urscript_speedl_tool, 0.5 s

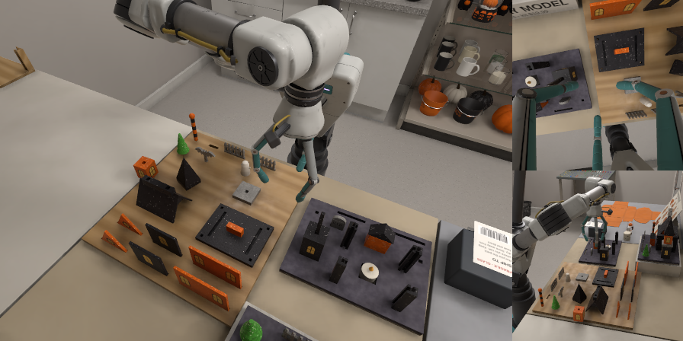R 72 472 407, -2 100 0, -40 -1 91, 79, tips 0 -46 200, 40 23 199, -40 23 199. Base. Camera 651, 1 74 68, 100 -1 0

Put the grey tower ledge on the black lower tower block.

speedl(in_tool([0.070, 0.142, 0.159, 0.01, -0.03, 1.12]), a=5)
rq_move(140)
set_thumb([0.000, 0.000, 0.000])
set_index([0.000, 0.000, 0.000])
set_middle([0.000, 0.000, 0.000])
set_base([0.000, 0.000, 0.000])
